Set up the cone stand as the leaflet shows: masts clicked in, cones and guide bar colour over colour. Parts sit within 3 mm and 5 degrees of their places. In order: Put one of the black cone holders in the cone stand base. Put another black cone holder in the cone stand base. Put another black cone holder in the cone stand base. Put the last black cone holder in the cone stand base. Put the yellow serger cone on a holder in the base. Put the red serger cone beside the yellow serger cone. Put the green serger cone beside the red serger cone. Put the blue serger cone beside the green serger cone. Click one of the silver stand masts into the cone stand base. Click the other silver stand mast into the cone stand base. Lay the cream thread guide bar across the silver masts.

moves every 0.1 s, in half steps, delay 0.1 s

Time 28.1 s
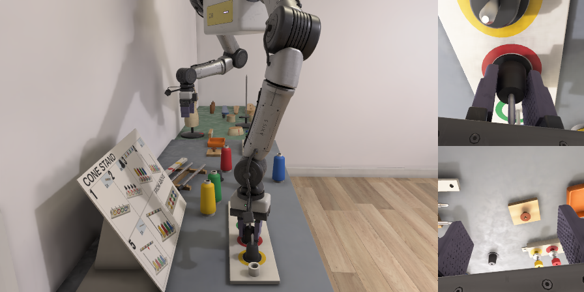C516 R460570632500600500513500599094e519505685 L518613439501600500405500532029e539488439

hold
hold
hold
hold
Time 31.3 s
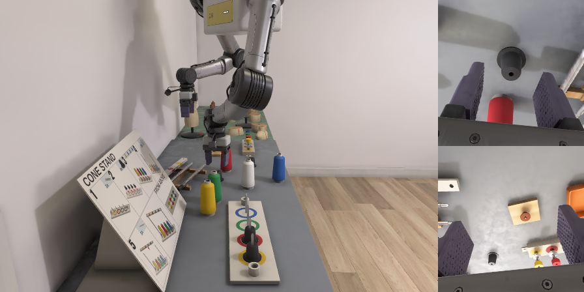C516 R460570632500600500513500599094e519505685 L495603547501600500405501532056e520523477

hold
hold
hold
L501506503
L503514508
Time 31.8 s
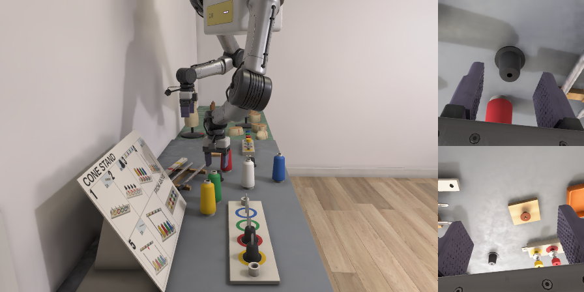C516 R460570632500600500513500599094e519505685 L495604547501600500405500532056e520524477

L505526513
L506538516499498502500
L503542512
L502538505500500500467
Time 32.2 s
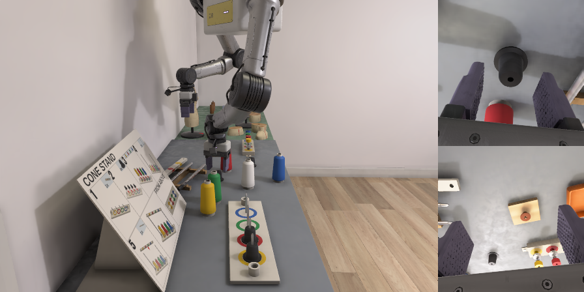C516 R460570632500600500513500599094e519505685 L496611550500600500405500531056e520526483

L500526500
L500514500
hold
hold
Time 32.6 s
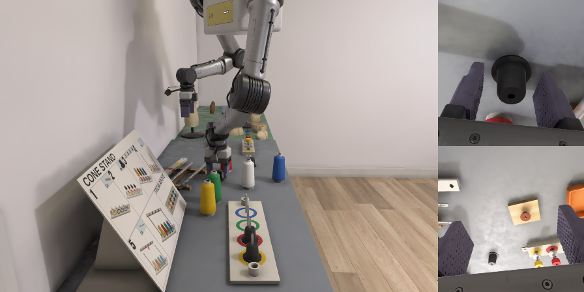C516 R460570632500600500513500599094e519505685 L496616550500600500405500531056e520527485

hold
hold
hold
hold
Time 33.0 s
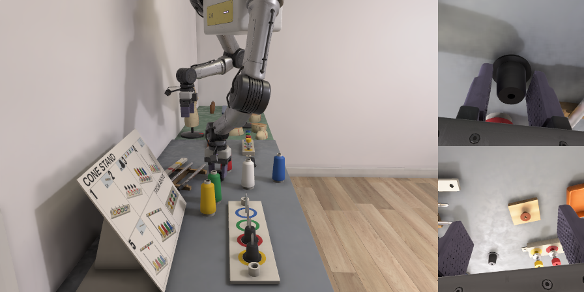C516 R460570632500600500513500599094e519505685 L496616550500600500405500531030e520527485

hold
L500494500
L501484498500500500493
L502472490500500500504
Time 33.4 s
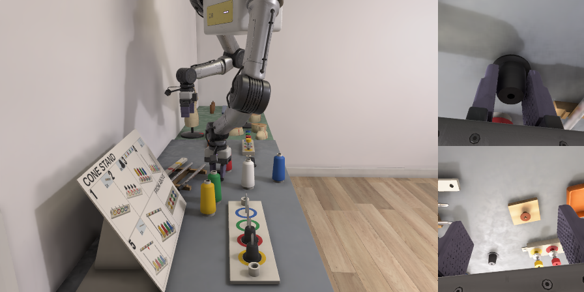C516 R460570632500600500513500599094e519505685 L496615550500600500405500532029e521527484

L506460478e499482464
L510450460
L512444446
L516444430
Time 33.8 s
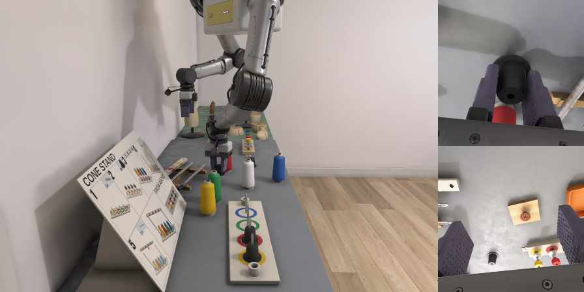C516 R460570632500600500513500599094e519505685 L498605544500600500405500531029e522521473

L518446420
L519446414
L519448414
L522454413
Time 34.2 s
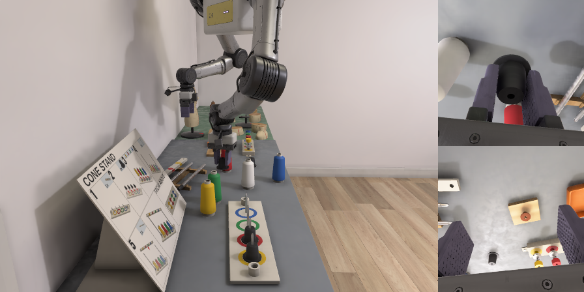C516 R460570632500600500513500599094e519505685 L502593526500600500405500532029e530509456

L522462411
L522472407
L523480405
L524486403
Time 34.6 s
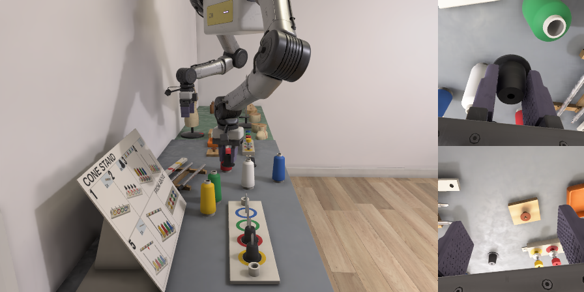C516 R460570632500600500513500599094e519505685 L507585506500600500405500532029e540494443

L524490403
L523494400
L523498400e533438473
L522504402
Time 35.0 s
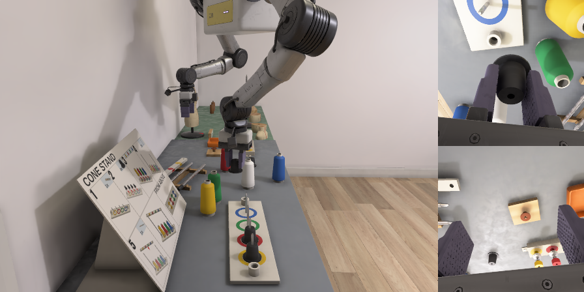C516 R460570632500600500513500599094e519505685 L512583484500600500405500532029e549480436

L518510402
L518518407
L515522416
L510524436
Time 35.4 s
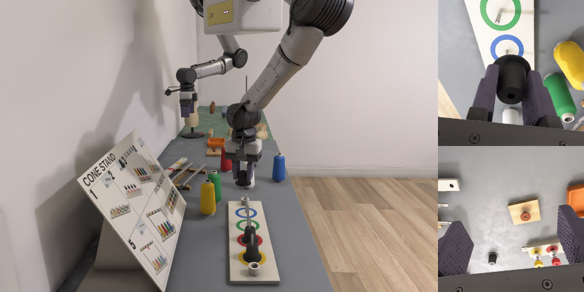C516 R460570632500600500513500599094e519505685 L516586464500600500405500532029e553473434

L508522455
L505518476
L502512492
L500508500
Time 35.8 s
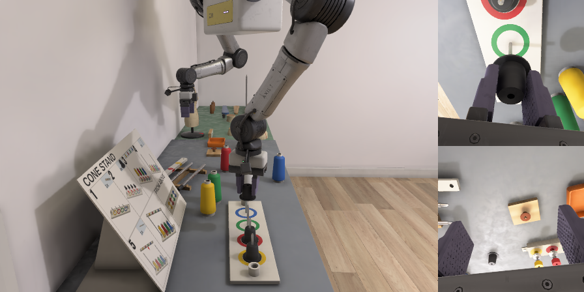C516 R460570632500600500513500599094e519505685 L518591455500600500405500532029e553474434

hold
hold
hold
L501502503
L501508507
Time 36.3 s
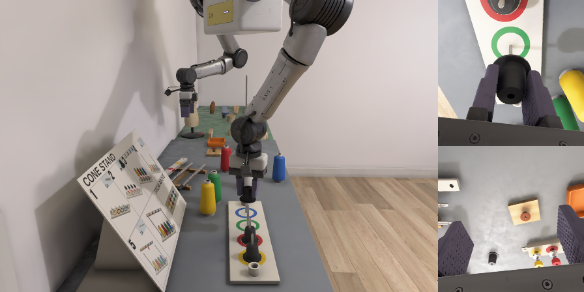C516 R460570632500600500513500599094e519505685 L518592455500600500405500532029e552474434

L502518510
L501526512
L501534507
L501542503
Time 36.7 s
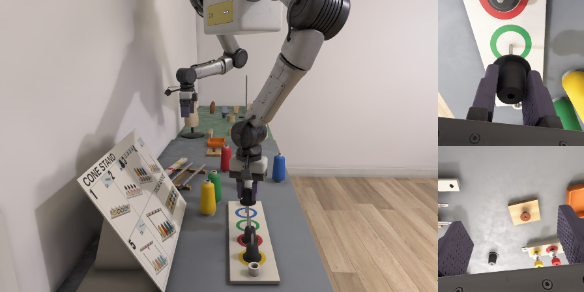C516 R460570632500600500513500599094e519505685 L518596457500600500405500532029e550479436

L500550500
L500554500
L500550500
L500542500
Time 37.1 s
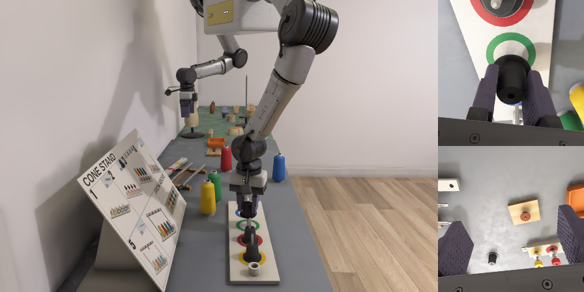C516 R460570632500600500513500599094e519505685 L518607457500600500405500532029e545487439

L500528500
L500516500
hold
hold
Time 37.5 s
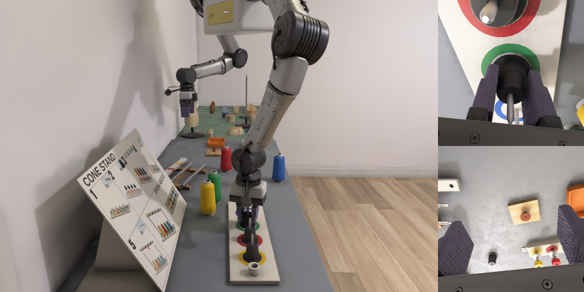C516 R460570632500600500513500599094e519505685 L518613457500600500405500532029e544491441

hold
L501500498500500500517
hold
hold
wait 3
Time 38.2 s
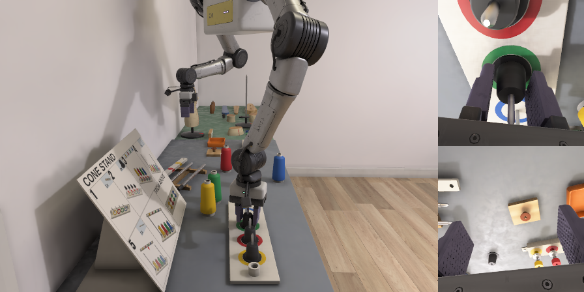C516 R460570632500600500513500599094e519505685 L518613457500600500405500532045e544491441

L499496502
L499486502
L500472500
L501456503
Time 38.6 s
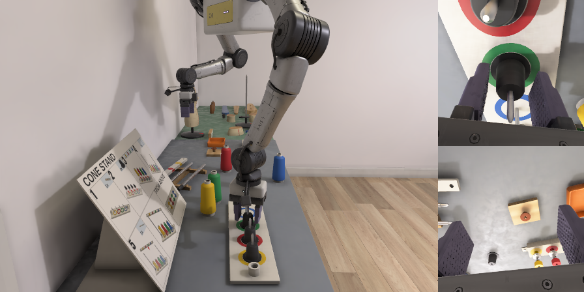C516 R460570632500600500513500599094e519505685 L518611457500600500405500532046e545488440

L502444514500500500510
L503440530500502500500
L504444553500506500500
L505454573500506500500
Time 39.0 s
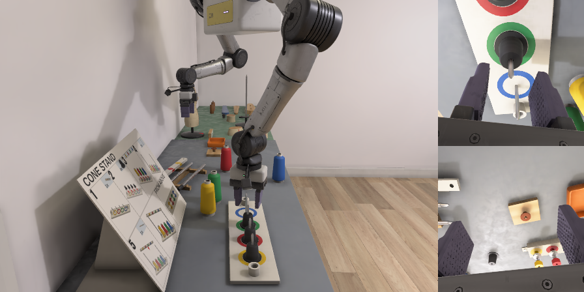C516 R460570632500600500513500599094e519505685 L519598462500600500406500533046e551481437

L509464588500506500500
L509470597500508500500e499514506
L510474600502508501500
L510476600502508501500
